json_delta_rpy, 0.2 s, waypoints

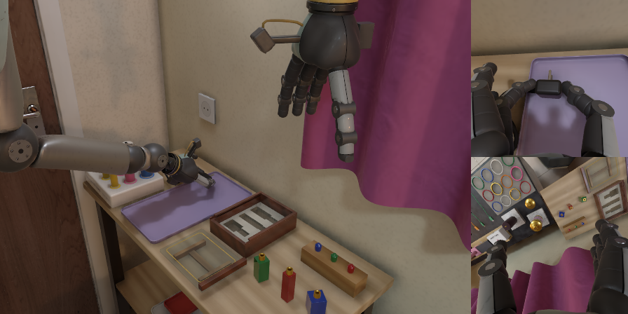R 529 -111 452, 0 0 -100, 0 100 0, 126, tips 0 -75 145, 23 74 147, 0 74 147, -23 74 147. L 482 482 37, 66 45 -60, 41 -89 -20, 36, tips 0 26 144, 23 -81 143, 0 -27 147, -23 -87 141. Base. Camera 283 -573 673, 24 85 -47, 96 -27 0

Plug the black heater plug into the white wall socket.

{"right": {"position": {"x": 0.6, "y": 0.2, "z": -0.2}, "rotation": {"roll": -0.1, "pitch": 0.1, "yaw": 0.0}, "index": {"index_x": 0.0, "index_y": -0.1, "index_z": 0.0}, "middle": {"middle_x": 0.0, "middle_y": -0.1, "middle_z": 0.0}, "ring": {"ring_x": 0.0, "ring_y": -0.1, "ring_z": 0.0}}, "left": {"position": {"x": 0.4, "y": -1.6, "z": -4.0}, "rotation": {"roll": 5.3, "pitch": -10.8, "yaw": -3.0}, "grip": 0.17, "thumb": {"thumb_x": 0.0, "thumb_y": -6.5, "thumb_z": -1.6}, "index": {"index_x": 0.0, "index_y": -0.9, "index_z": -0.5}, "middle": {"middle_x": 0.0, "middle_y": 12.5, "middle_z": -3.3}, "ring": {"ring_x": 0.0, "ring_y": 5.3, "ring_z": 3.1}}, "base": {"forward": 0.0, "left": 0.1, "turn_left": 0.0}}
